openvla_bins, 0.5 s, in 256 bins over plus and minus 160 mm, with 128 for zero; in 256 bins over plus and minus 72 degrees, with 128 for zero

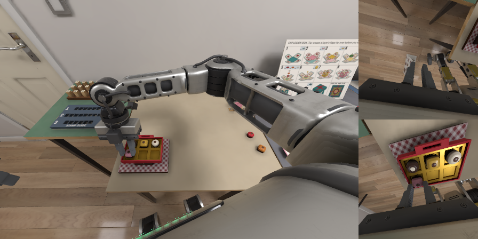R -175 109 405, 1 85 53, 100 -1 1, 26. L -415 144 283, 0 64 77, 100 -1 1, 18. Base. Head -20 50. Camera 1265, 0 -64 -77

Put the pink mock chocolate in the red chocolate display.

128 130 131 128 128 128 94 128 128 128 128 128 128 42 128 128 128 128 128
